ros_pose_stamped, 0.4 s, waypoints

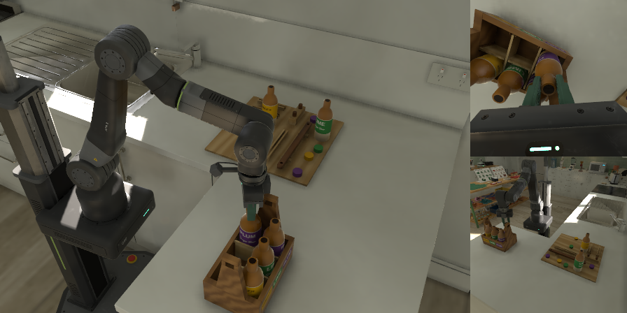R 571 -14 1082, 0 0 -100, -44 90 0, 25. Camera 827 -724 1924, -29 70 -65, 92 39 0
pose: {position: {x: 0.5714, y: -0.0138, z: 1.0822}, orientation: {x: 0.224, y: -0.975, z: 0.001, w: 0.002}}
gripper: {position: 0.0250}

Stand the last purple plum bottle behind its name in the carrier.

pose: {position: {x: 0.5706, y: -0.0140, z: 1.0640}, orientation: {x: 0.224, y: -0.975, z: 0.001, w: 0.003}}
gripper: {position: 0.0004}
